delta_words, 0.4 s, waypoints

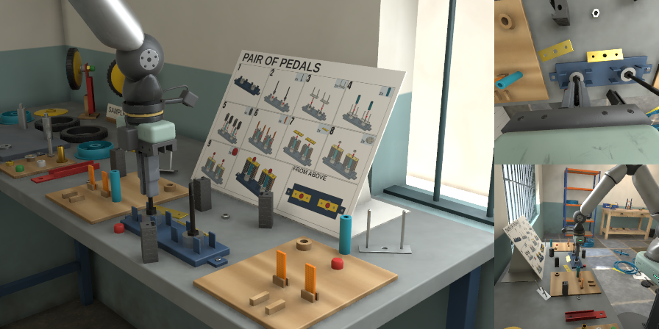R -172 360 1005, 1 100 0, 67 0 -75, 7. Camera 1196, 0 30 95, 100 1 0

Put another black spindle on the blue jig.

R down 5 tipaway 0 close 7
